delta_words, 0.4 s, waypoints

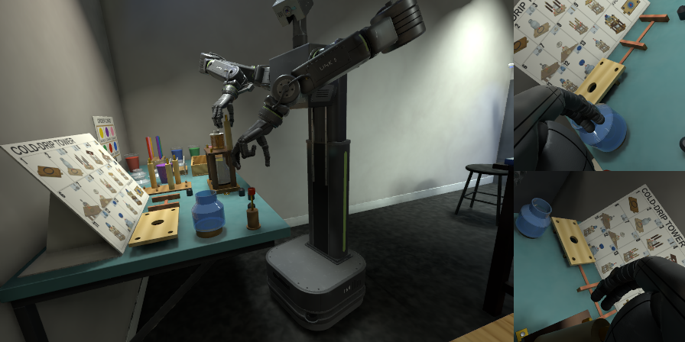R -122 29 904, 0 100 0, -63 -1 -78, 46, tips 12 10 105, 20 68 105, 5 69 105, -8 33 56, -18 33 50. L -21 127 611, 0 100 0, 100 0 3, 65, tips 13 0 105, 20 -78 105, 5 -78 105, -8 -34 55, -18 -33 50. Base. Camera 1032, -2 24 97, 100 7 0

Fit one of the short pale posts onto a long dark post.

R right 4 away 12 close 24t500507500i500496500m500495500r500500501l501500500 L right 0 open 1t500500500i500500500m500500500r500500500l501500499 B500500500
